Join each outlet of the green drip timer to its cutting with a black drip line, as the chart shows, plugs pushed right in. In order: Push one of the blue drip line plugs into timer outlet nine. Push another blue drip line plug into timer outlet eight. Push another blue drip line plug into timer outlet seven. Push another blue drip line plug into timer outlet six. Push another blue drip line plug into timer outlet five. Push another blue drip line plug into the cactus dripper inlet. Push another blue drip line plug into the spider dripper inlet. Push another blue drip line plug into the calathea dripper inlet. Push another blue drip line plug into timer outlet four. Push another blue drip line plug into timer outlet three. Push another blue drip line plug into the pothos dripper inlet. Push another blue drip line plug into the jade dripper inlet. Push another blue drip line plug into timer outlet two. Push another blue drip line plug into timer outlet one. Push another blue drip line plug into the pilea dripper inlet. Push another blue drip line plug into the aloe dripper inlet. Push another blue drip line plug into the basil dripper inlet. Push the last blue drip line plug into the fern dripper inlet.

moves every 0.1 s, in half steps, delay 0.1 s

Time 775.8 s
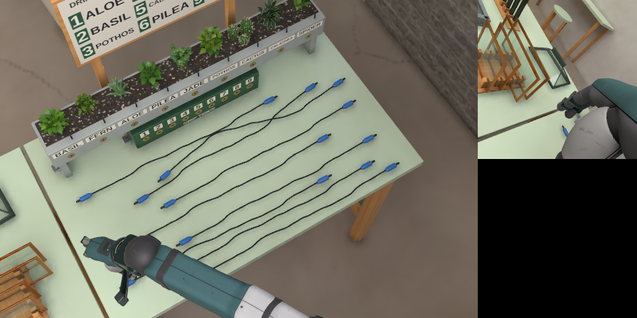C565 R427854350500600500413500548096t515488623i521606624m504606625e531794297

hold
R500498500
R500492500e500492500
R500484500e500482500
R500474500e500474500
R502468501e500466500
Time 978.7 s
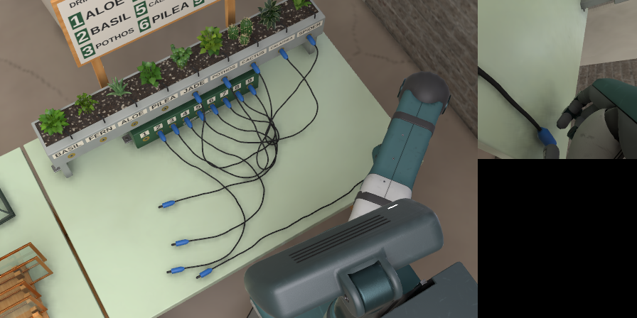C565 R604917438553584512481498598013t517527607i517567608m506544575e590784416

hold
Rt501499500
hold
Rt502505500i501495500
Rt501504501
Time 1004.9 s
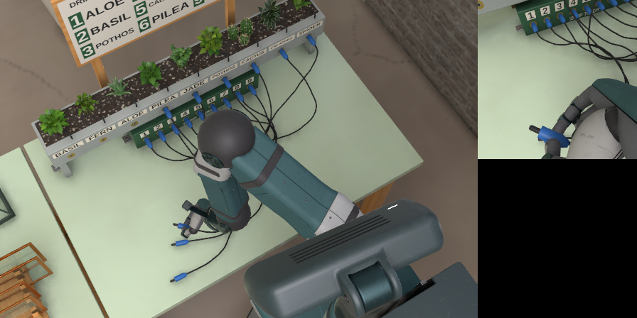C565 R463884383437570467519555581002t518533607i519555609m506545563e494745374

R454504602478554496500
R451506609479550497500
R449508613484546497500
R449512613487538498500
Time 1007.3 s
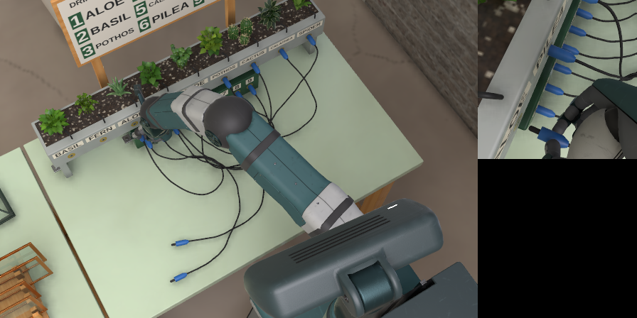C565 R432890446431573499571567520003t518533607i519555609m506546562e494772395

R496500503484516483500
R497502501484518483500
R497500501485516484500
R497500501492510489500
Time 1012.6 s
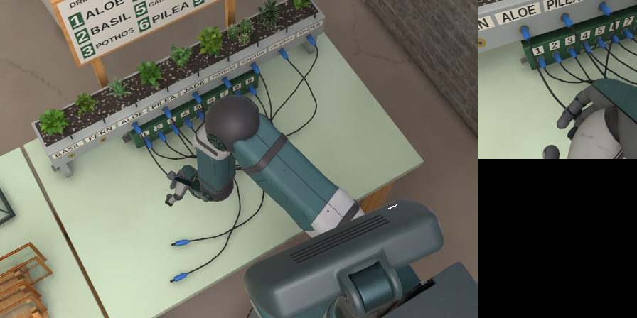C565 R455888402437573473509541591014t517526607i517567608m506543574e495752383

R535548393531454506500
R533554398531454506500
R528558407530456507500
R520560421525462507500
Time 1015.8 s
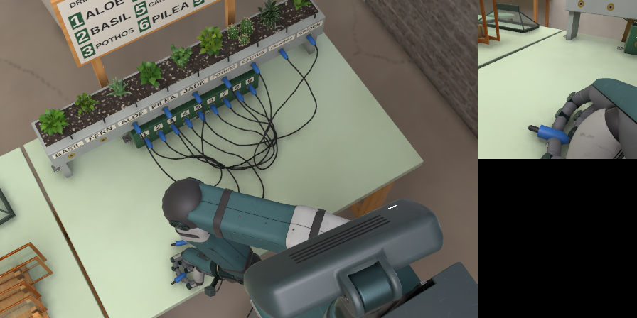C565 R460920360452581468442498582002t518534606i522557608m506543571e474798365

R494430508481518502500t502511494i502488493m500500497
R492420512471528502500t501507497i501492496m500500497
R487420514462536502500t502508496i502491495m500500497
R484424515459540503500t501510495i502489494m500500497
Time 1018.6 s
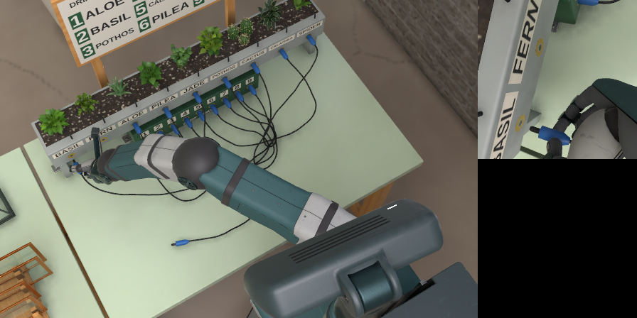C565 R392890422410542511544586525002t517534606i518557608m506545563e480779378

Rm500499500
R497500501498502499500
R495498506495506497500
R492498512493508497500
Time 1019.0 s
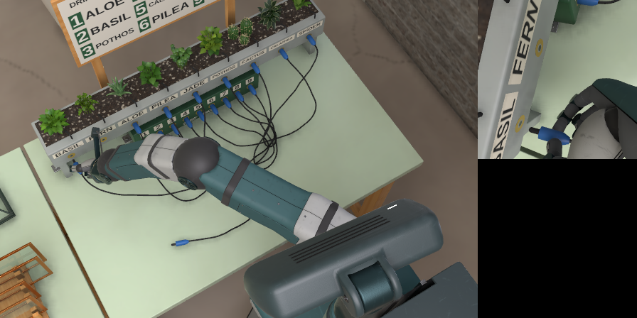C565 R392890422410543511544586524002t517534606i519557608m506545562e480779378

R491498514
R492500512
R491500514500500500500
R494498513
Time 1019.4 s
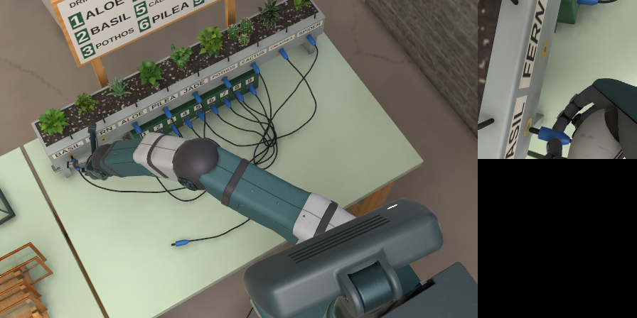C565 R390890425411544513546586520002t517534606i519557608m506545562e480782378

R497498507t502508496i501490495
Rt502510495i501488494
R498498504t503511494i502487492
R498498504500500500500t502513493i503486491
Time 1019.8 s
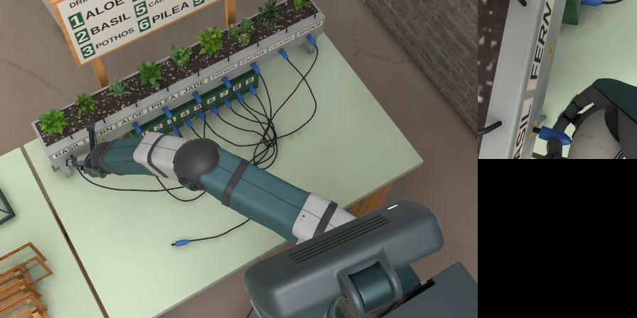C565 R390889426412545513547586520002t517534606i518557608m506545562e480783379

Rt503515492i504484490
Rt503516491i504483489
hold
R497498507
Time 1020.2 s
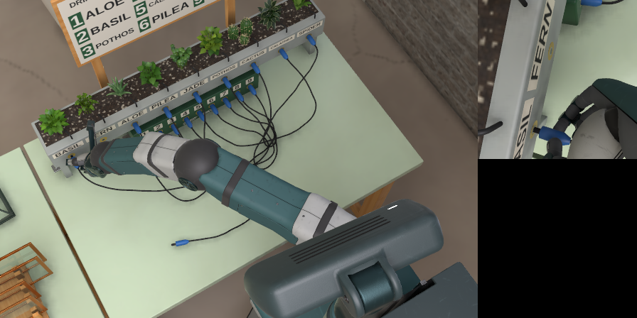C565 R390889426412545513547586520002t517534606i518557608m506545562e480783379

R492498512
R491498515
R491500518
R490496517
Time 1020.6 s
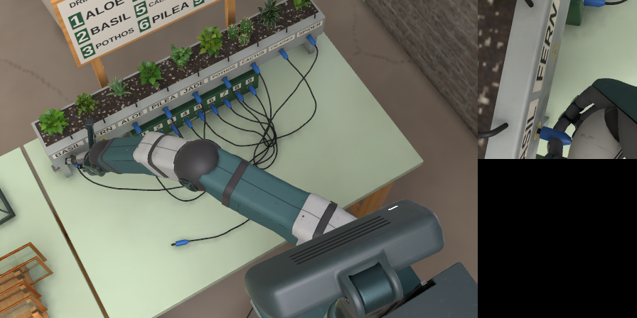C565 R389890427412545514547586520001t516535605i518557608m506545562e480784379

R486492516500500500500
R487494514
R491498514
R493498510
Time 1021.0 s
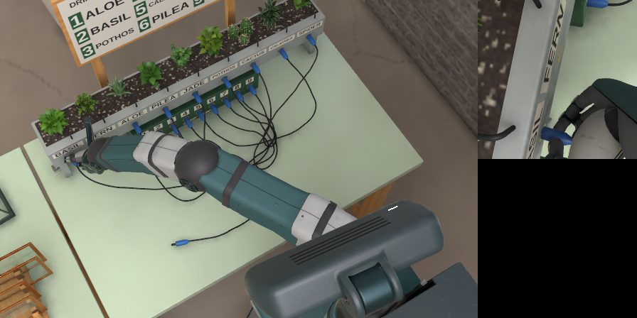C565 R388890429412546514548586520001t516535605i518557608m506545562e480786380

R496496503
R497496501
hold
hold
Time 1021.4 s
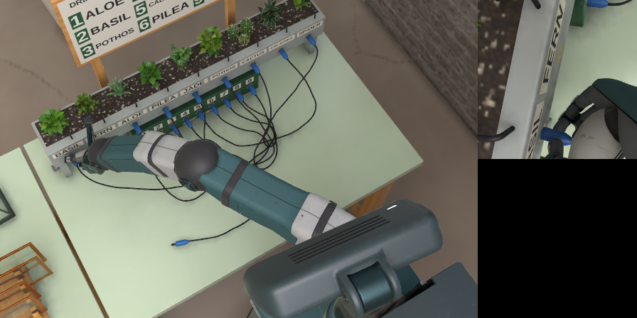C565 R388890429412545514547586520001t516535606i518557608m506545562e480785380

R498498504t502511494i502488493
Rt501503499i501497499
R499498502t500498500i500501500
R503498499t500496501i500503500
R519492492504492500500t500493500i499507500m500500501
R543482483512484499500t501492501i499510499m500499506
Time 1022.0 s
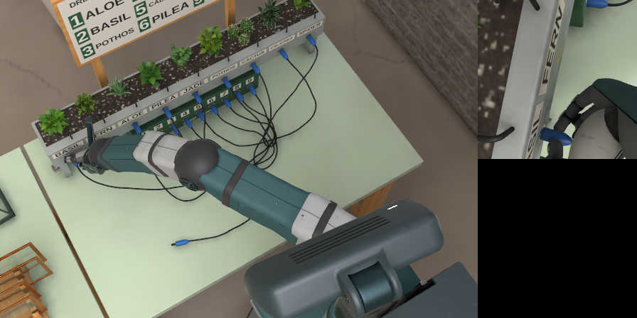C565 R389890429412545514547586520004t516533606i518559608m506545562e480785380

R574472471519472498500t501496500i499507499m500498507
R597468459528460498500m500498508
R607468451536450495500t501501500i500499500m500500506
R609472447540446495500i500499500m500501505
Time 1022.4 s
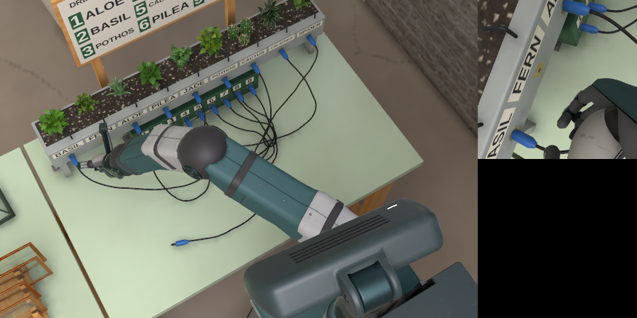C565 R402885422411545503542581540014t516526606i517568607m506543569e484768379

R608482445543446494500
R609498443544448492500
R606516444545450490500
R606532444545452490500
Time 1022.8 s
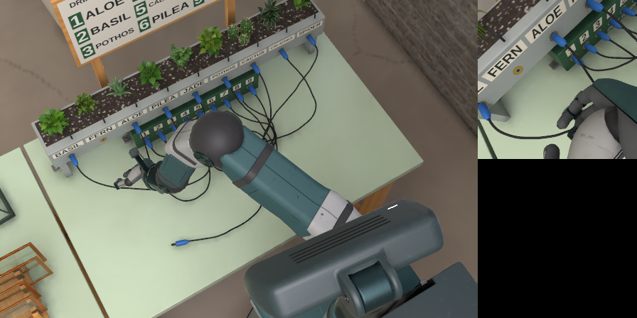C565 R426881410416552484524561575013t517527606i517567607m506544574e490755379

R603546445543456489500
R601556446540460490500
R595566450540462490500
R589574451541464488500
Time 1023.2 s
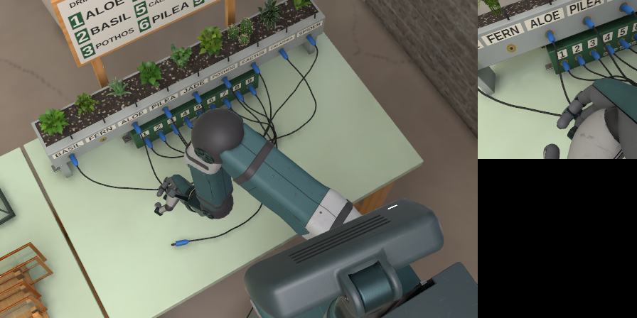C565 R448890399428565477500533594013t517527606i517567607m506544574e489760382

R577578454538466489500
R559578459536468490500
R536574471528474491500
R516564481520480494500
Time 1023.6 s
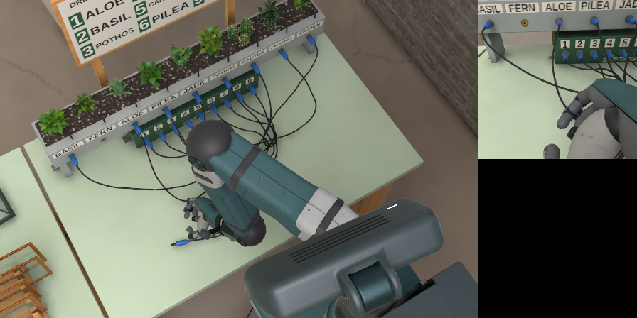C565 R465906389439577480477507597013t517527606i517567607m506544574e485781386

R505538489511490496500
R502514496503496499500
hold
hold
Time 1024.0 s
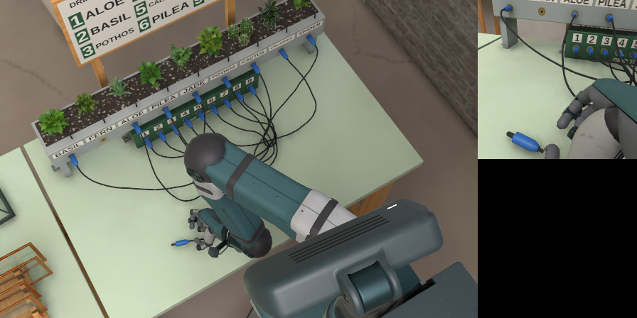C565 R467915387443581482468498595013t517527606i517567607m506544574e484792386

R475508488500494500500
R454518476500486500500
R458528476500488500500
R479530488500494500500
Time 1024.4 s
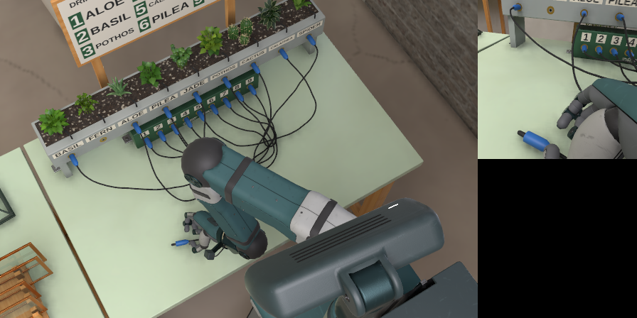C565 R461917384445581479462498593013t517527606i517567607m506544574e481794382

R493520497
R498506499
hold
Rt499499501
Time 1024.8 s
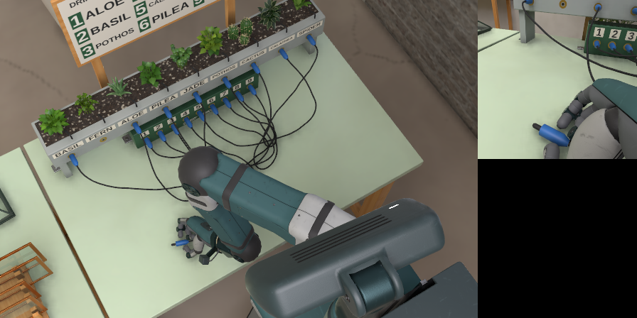C565 R460920383445580478461498592012t518528606i517567607m506544574e481796381

Rt500503501i501495500
hold
Rt500503501
Rt499503500i500495500
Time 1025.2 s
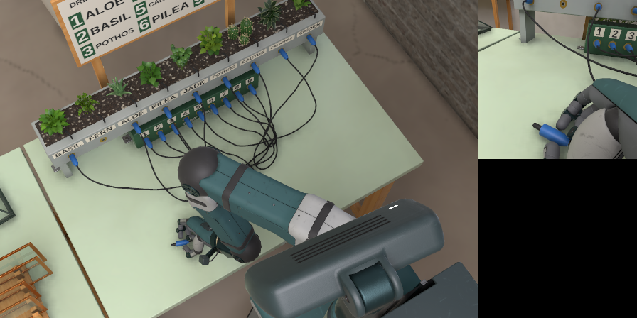C565 R460920382445581478461498592008t518530606i518563607m506544574e481796381

Ri500495500
Rt499503500
Rt499503500i500495500
Rt499502499i500497499
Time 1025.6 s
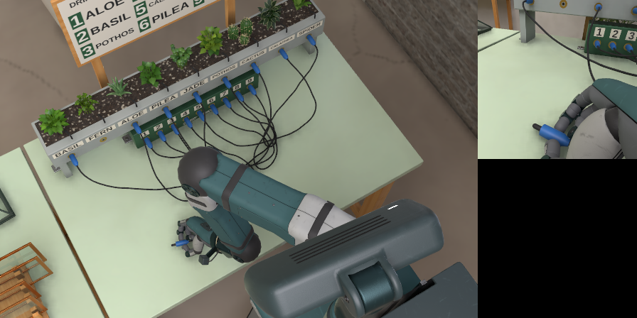C565 R459920383445581478461498592005t518532606i518559608m506544574e481796381

Rt500509496i502491495m500500497
Rt501515491i503486490
R502498501t502518490i504483489m500500497
R501478503497502501500t501516493i503485491m500500497
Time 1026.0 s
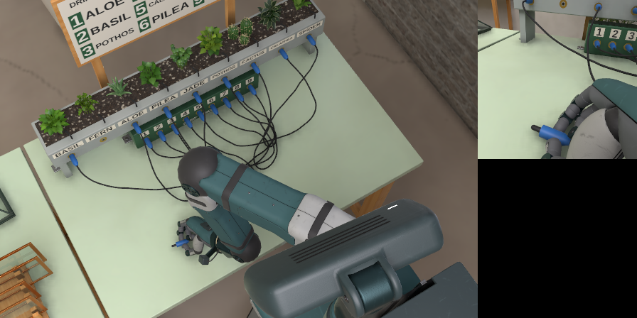C565 R459920383445581478461498592002t518534605i519557607m506544572e481796381

R498454504493506501500t501511495i502488493m500500497
R495432506481516502500t501507497i502492496m500500497
R494418508471524506500t501507497m500500497
R490416511465532508500t501508496i502491495m500500497
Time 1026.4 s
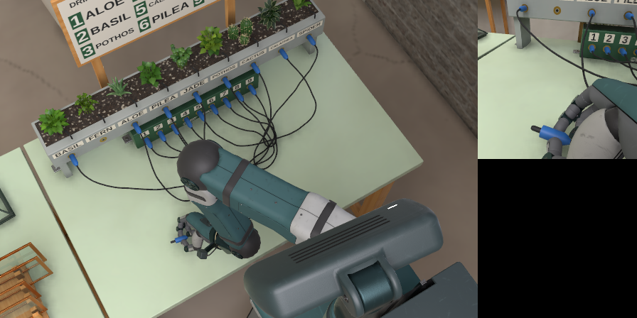C565 R459910384442578476469506595001t518534605i519557608m507544568e482781381

R489420515461538508500t501510495i501489494m500500497
R487430518458540509500t501512494i501487492m500500497
R483438521459542507500t502514493i503486491
R476450526461542508500t502515492i503484490m500501498
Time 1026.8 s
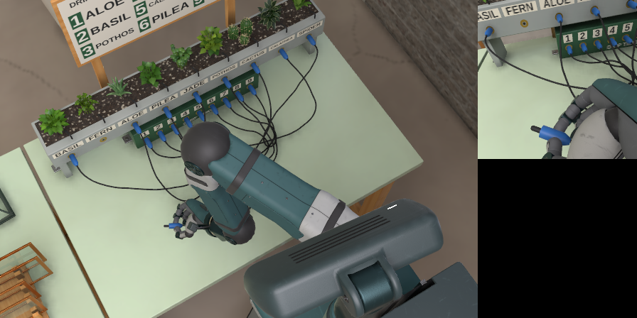C565 R456895386431567473491529595001t518534606i519557608m507544565e485766380

R472460531462542506500t503517490i501483489
R465472537463544507500
R460480543463544507500
R455490549464546505500
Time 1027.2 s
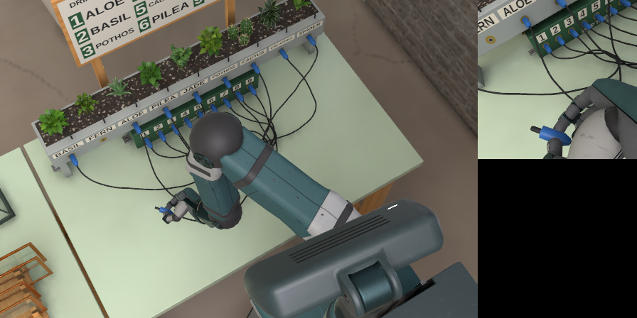C565 R450886393420556479516555582001t517535606i518557608m507545563e490755378

R450496554465546503500
R443502559467546504500
R434506564470544503500
R425510571474538503500
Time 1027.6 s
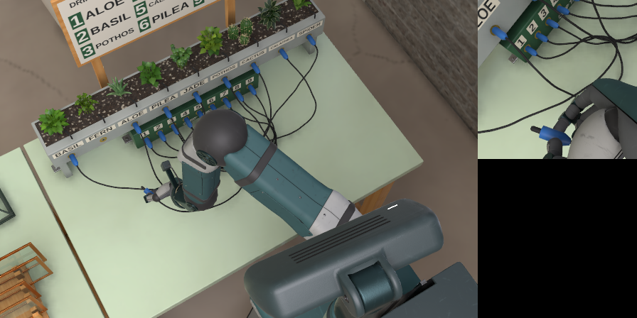C565 R439884404413548494537574556001t517535606i518557608m507545563e491753378

R418514574479532501500
R419518579486526502500
R424520581490520502500
R442516572496514500500
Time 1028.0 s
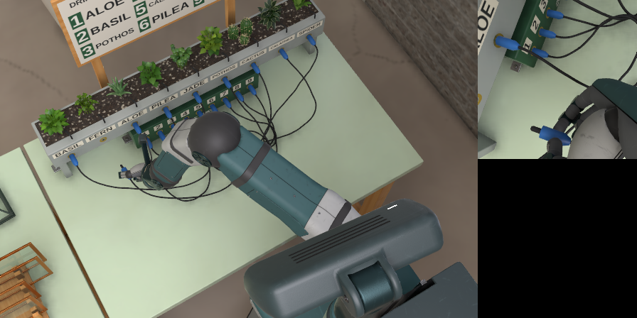C565 R422887420412547508547582534001t517535606i518557608m507545563e488761381

R460510561
R479504541500504500500
R489500524t503516491i503484490
R497500512t502512494i502488493m500500499
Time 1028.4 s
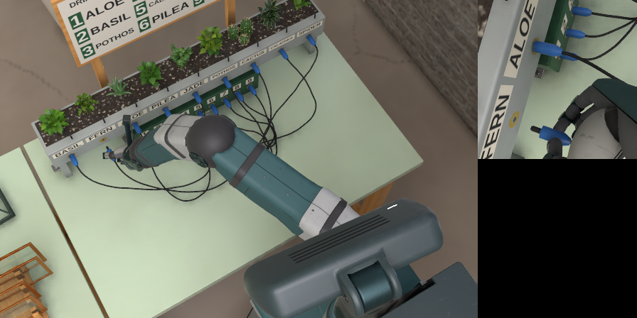C565 R412890433413547513549583528001t517535606i518557608m507545563e487771385

R500500504502500501500t502507497i502492496
hold
Rt503508495
hold
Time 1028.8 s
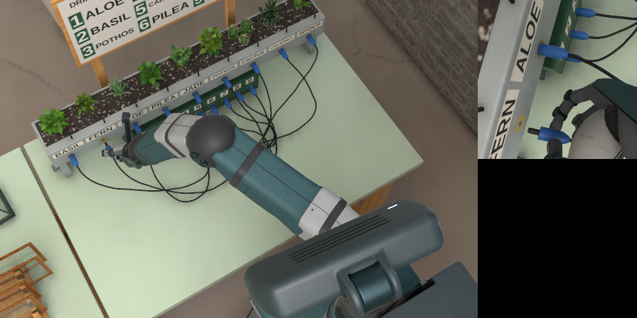C565 R412890434413547514549583528002t517534606i522557608m507545562e487772386

R499498502497500496500
R498498504491502487500
R495498506483504479500
R495498506482504476500
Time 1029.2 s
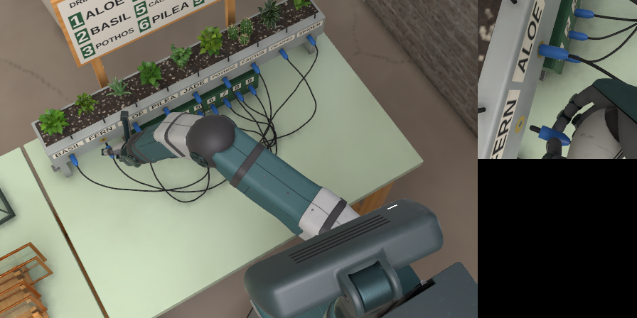C565 R412890434415550513552582526002t518534606i520557608m507545562e487772386

R496496505485502480500
hold
hold
hold
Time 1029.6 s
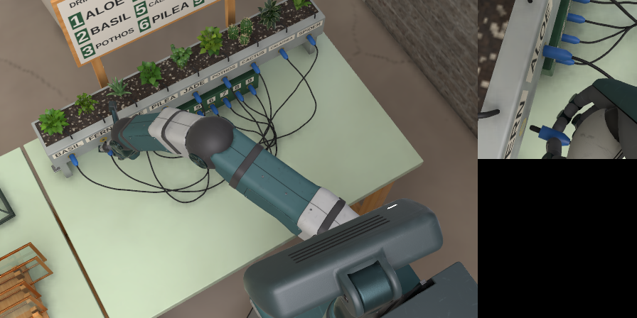C565 R411890435422562508563576517002t518534606i520557608m507545562e486774386

hold
R499502502505492503500
R500502504511486505500
R498502508509488504500
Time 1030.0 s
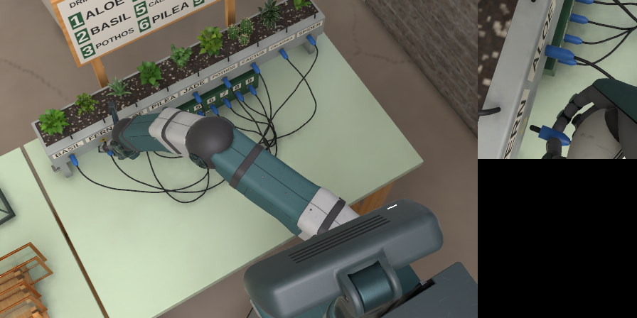C565 R411890435421560507560577523002t518534606i520557608m507545562e487774386

R495500511
R492498512
R492498512
R494500508
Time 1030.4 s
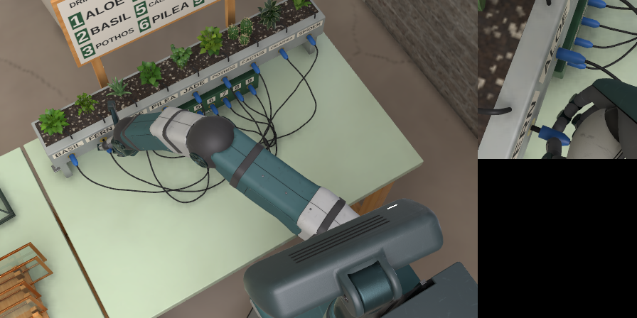C565 R410890437420560506559577525002t518534606i520557608m507545562e487775387

Rt502509496i500491495m500500501
R500498504t503510495i501489494
R500498504t503512494i502488493
Rt503514492i503486492
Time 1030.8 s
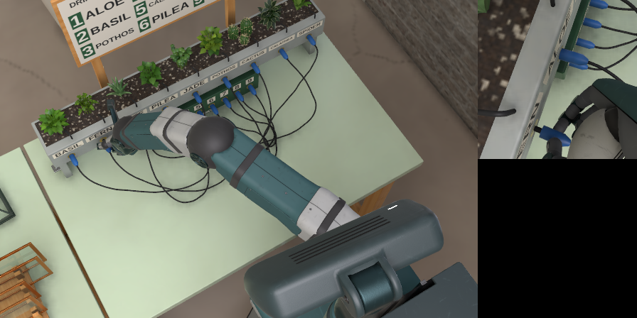C565 R410890438420560506559577525002t517534606i519557608m507545563e487776387

R496500505t503516491i502484490
R491498509t503518490i501483488
R491500514i503483489
R492500516
